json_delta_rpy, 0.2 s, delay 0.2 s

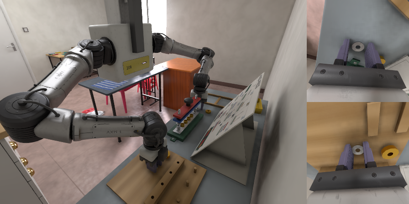R 438 -307 20, -1 -1 -100, -5 100 -1, 25. L 391 187 16, 0 0 -100, 94 35 0, 38. Base. Camera 676 -587 472, -56 68 -47, 78 62 -4

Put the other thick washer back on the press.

{"right": {"grip": 0.00}, "left": {"grip": 0.00}}
